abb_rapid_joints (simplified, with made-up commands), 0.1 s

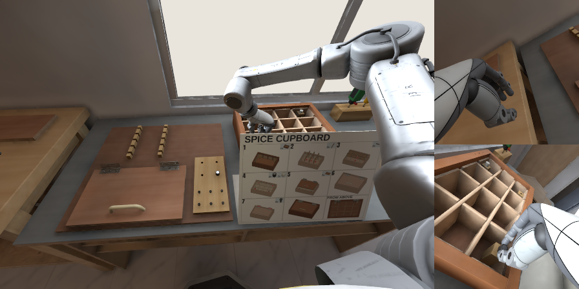R joints 91 55 -102 89 -97 97 -31, 594 -298 101, 0 0 -100, -13 -99 0, 3, tips 16 35 134, 17 62 135, 7 48 68, -11 46 61. L joints 11 79 3 117 66 -77 34, 567 531 222, 0 0 -100, -100 -8 0, 24, tips 15 -30 134, 26 -70 135, 6 -70 136, -11 -44 71. Torso joints 685. Base. Head -13 46. Camera 134 -17 584, 67 -16 -72, -23 -97 0
T_ROB_R: MoveAbsJ [91.2,54.5,-101.5,89.4,-97.4,97.3,-31.0], v10, fine, tool0;
T_ROB_R: g_MoveTo 3.4;
T_ROB_R: Set_thumb [16.1,35.1,133.6];
T_ROB_R: Set_index [17.1,61.9,135.4];
T_ROB_R: Set_middle [7.1,47.7,68.3];
T_ROB_R: Set_ring [-10.8,45.6,60.7];
T_ROB_L: MoveAbsJ [11.2,78.9,3.2,116.7,65.6,-76.6,34.3], v10, fine, tool0;
T_ROB_L: g_MoveTo 24.3;
T_ROB_L: Set_thumb [15.2,-29.9,133.8];
T_ROB_L: Set_index [26.1,-70.4,135.5];
T_ROB_L: Set_middle [6.5,-70.3,135.6];
T_ROB_L: Set_ring [-10.6,-43.7,71.2];
Set_torso [684.5];
Set_base [0.0,0.0,0.0];
Set_head [-13.1,46.0];

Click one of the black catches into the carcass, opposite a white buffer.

T_ROB_R: MoveAbsJ [90.8,54.3,-101.6,89.3,-97.6,97.0,-30.8], v30, fine, tool0;
T_ROB_R: g_MoveTo 0.0;
T_ROB_R: Set_thumb [17.0,46.0,130.7];
T_ROB_R: Set_index [18.5,51.1,131.5];
T_ROB_R: Set_middle [7.0,47.6,68.1];
T_ROB_R: Set_ring [-10.8,44.9,61.0];
T_ROB_L: g_MoveTo 24.2;
T_ROB_L: Set_thumb [14.9,-30.1,133.8];
T_ROB_L: Set_ring [-10.6,-43.7,71.3];
